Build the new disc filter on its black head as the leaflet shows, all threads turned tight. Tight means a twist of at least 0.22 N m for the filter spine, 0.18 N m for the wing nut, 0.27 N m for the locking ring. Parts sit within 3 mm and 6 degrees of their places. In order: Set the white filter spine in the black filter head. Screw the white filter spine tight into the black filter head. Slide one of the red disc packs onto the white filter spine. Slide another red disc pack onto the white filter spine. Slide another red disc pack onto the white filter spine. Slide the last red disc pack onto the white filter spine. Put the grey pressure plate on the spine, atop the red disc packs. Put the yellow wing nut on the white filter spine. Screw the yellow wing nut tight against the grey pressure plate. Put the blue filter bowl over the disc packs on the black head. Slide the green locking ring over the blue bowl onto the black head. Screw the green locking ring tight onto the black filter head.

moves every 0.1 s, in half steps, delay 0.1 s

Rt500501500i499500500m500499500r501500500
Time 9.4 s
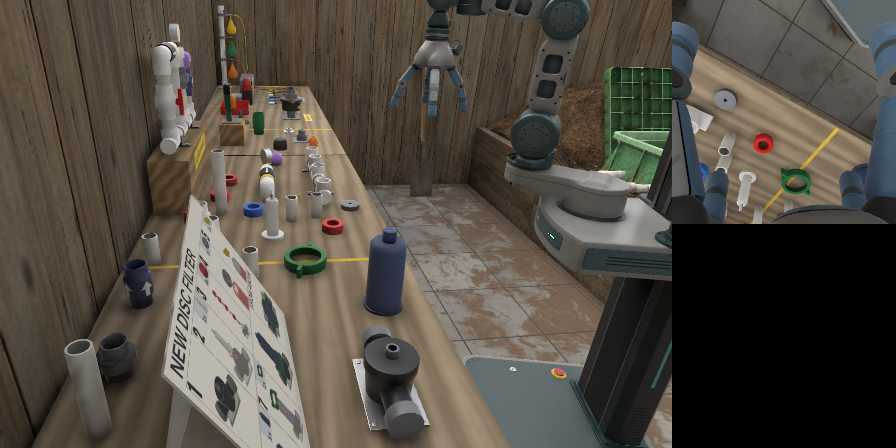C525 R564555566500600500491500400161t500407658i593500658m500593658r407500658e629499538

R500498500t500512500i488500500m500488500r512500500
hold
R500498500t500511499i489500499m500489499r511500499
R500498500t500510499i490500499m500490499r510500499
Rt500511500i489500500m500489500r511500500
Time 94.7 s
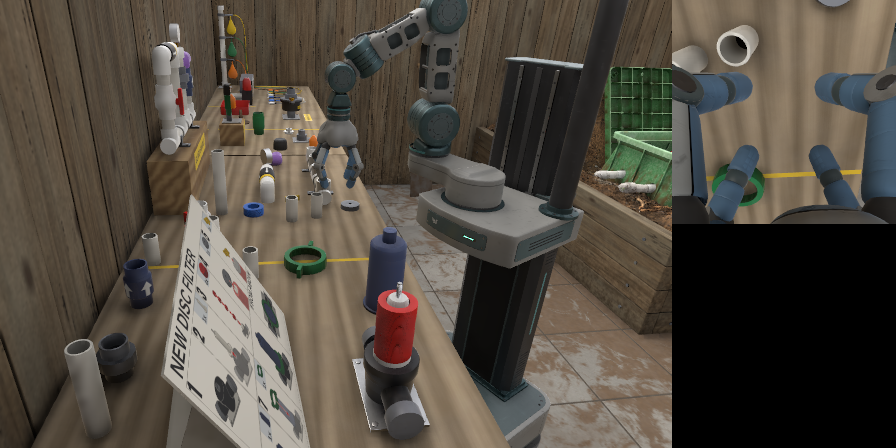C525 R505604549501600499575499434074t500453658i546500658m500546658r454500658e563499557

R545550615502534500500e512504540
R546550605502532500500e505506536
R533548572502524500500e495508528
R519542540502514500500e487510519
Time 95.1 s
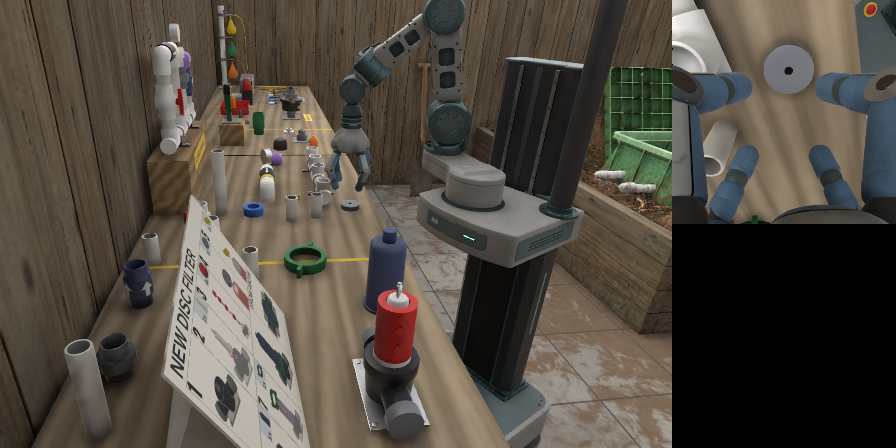C525 R514615572501600499558499418074t500453658i546500658m500546658r454500658e565500564

R508524517
R503508505
hold
hold
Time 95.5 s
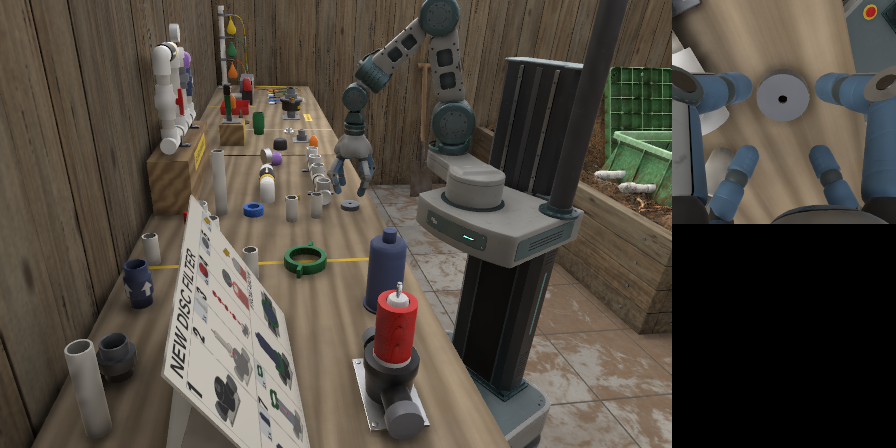C525 R515620575500600500555500416074t500453658i546500658m500546658r454500658e564501567

R498522500t500503499i497500499m500496499r503500499
R498544500t500506499i492500498m500491498r508500498
R498552500t500502500i497500500m500497500r503500500
R500546500t500504499i494500499m500493499r507500499e466520510
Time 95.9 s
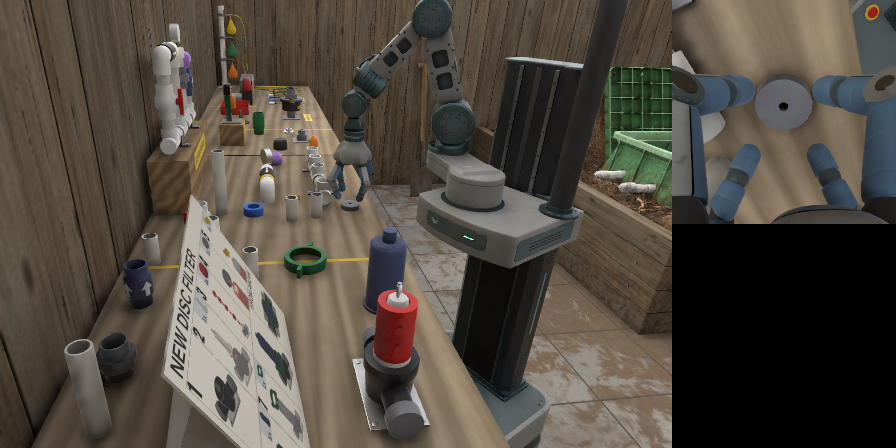C525 R515625575501600500555500416066t500457657i542500657m500541657r458500657e559503567

R502538500t500504501i497500501m500497501r503500501e479518509
R502528500m500496501r503500501
R498514500t500504501i497500501m500496501r503500501
Rt500505500i496500500m500495500r504500500
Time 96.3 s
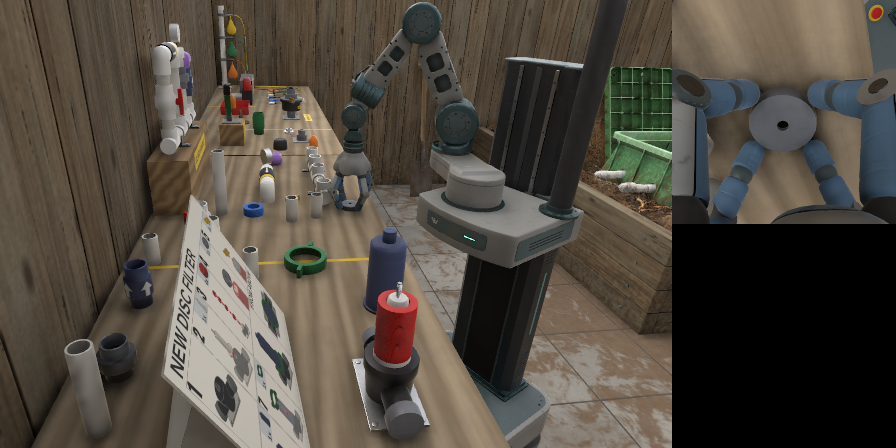C525 R515633575501600500555500416058t500461658i539500657m500537658r462500657e554506569

Rt500506500i495500500m500494500r505500500
Rt500501500i499500500m500499500r502500500
Rt500504499i495500499m500494498r505500499
Rt500507497i491500497m500489496r510500497
Rt500510496i487500495m500485494r513500495
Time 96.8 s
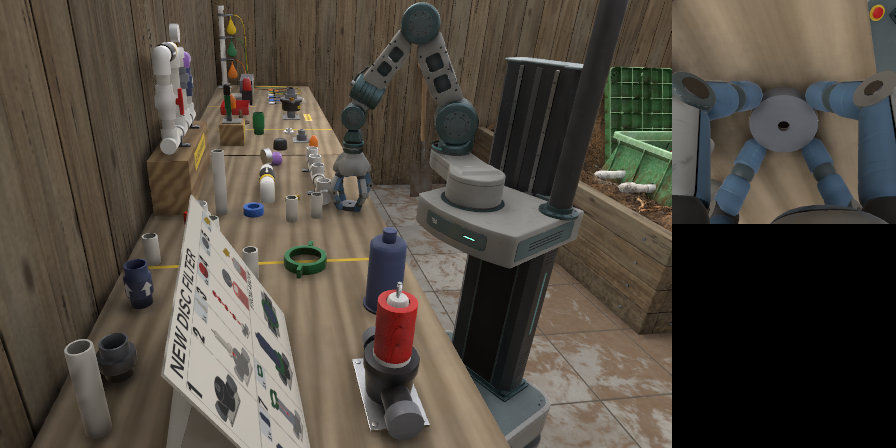C525 R515633575500600500555500416053t500463658i537500658m500536658r464500658e553506569

Rm500486495
Rt500508497i488500496
R500482498
R500450494
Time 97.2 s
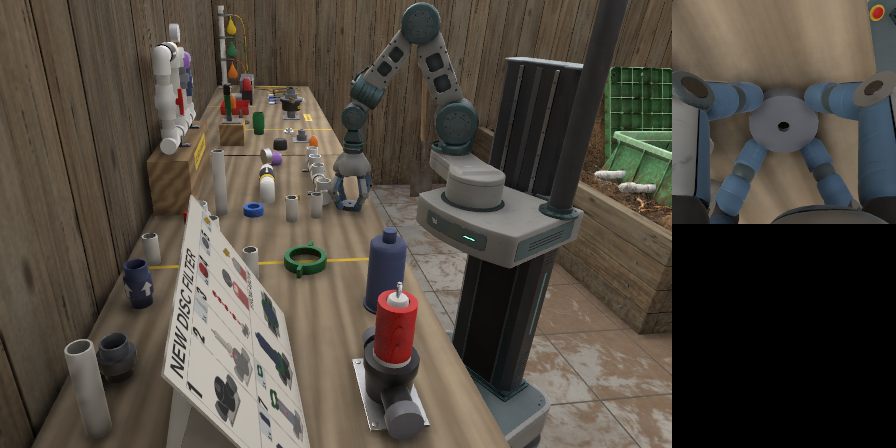C525 R515633575500600500555500416052t500464657i535500657m500535658r465500657e553506569

R494422476500494500500
R484410449500484500500
R475414419500474500500
R473424396498468500500
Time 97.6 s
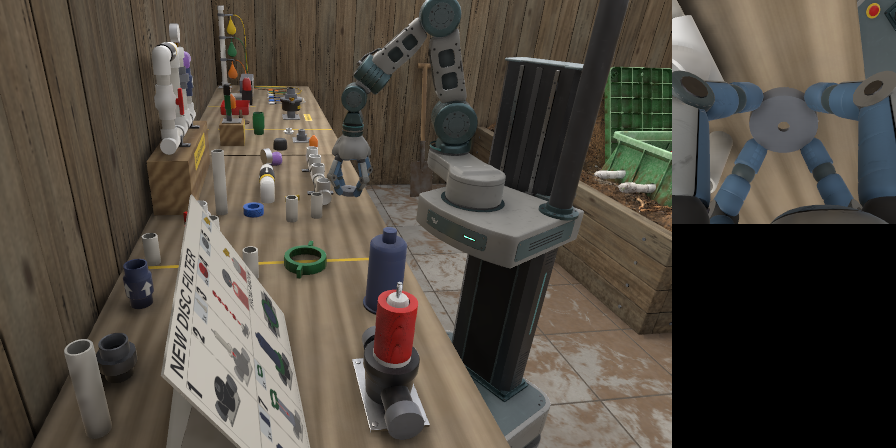C525 R513617568500600500560501420052t500464657i535500657m500535658r465500657e564502565

R473440380499462498500
R472452373500460498500
R473460369500460498500
R478464366498462500500
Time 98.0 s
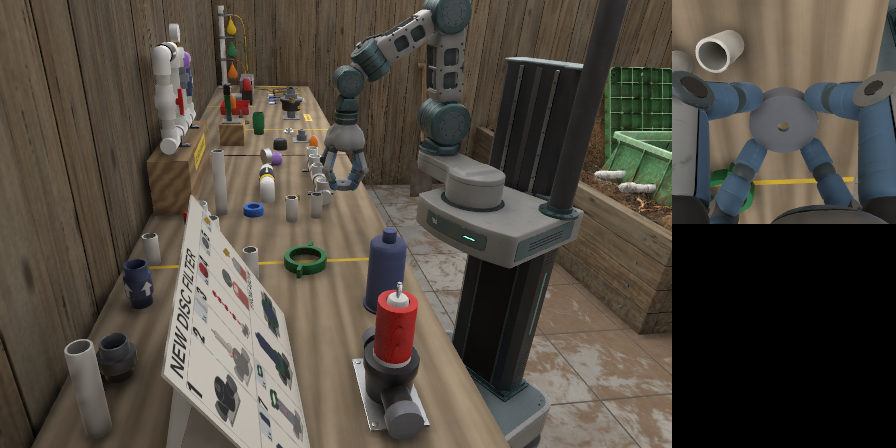C525 R508605544500600501579501439052t500464657i535500657m500535658r465500657e566500560

R483470366498462500500
R487472365498462500500
R493474364498462500500
R501474366498464500500
